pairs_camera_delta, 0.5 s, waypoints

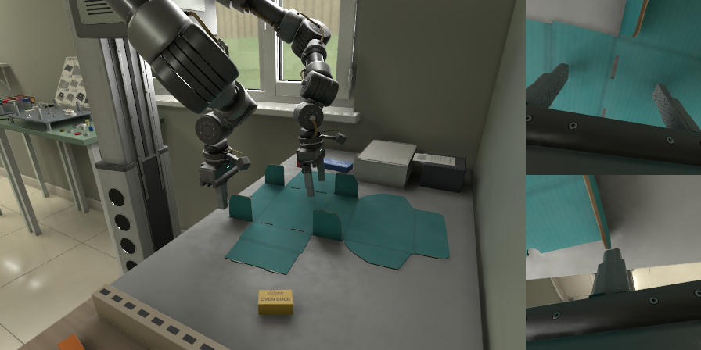R -106 77 822, 3 92 40, -42 37 -83, 0. L 161 28 941, 17 93 32, -42 36 -83, 110. Base. Camera 1224, -3 -92 -39

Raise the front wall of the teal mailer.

R: position x=+5 y=+1 z=-1 | L: position x=+5 y=+9 z=+5 rotation rx=-0.2 ry=-0.4 rz=+0.6 | base forward=+0 left=+0 turn_left=+0.0
